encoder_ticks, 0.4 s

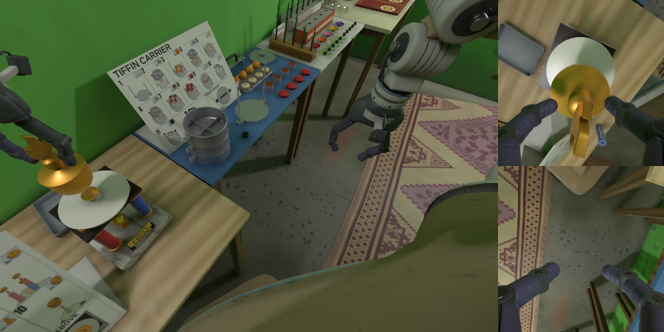R joints 133 77 -124 134 -84 10 108, 270 -403 221, 6 7 -100, 79 61 9, 45, tips 0 -31 146, 0 31 147. L joints 132 3 -132 77 -59 48 -140, 453 149 323, 0 -1 -100, -54 -84 0, 50, tips 0 33 146, 0 -33 147. Torso joints 514. Base. Camera 85 -37 624, 52 -28 -81, -48 -88 0
3559,2926,639,3576,1092,2166,3271,45,0,-31,146,0,31,147,3546,2077,542,2929,1375,2591,454,50,0,33,146,0,-33,147,514,0,0,2048

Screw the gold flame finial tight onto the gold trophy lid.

3559,2927,639,3576,1092,2166,3271,45,0,-31,146,0,31,147,3606,2051,537,2888,1311,2684,492,50,0,33,146,0,-33,147,514,0,0,2048
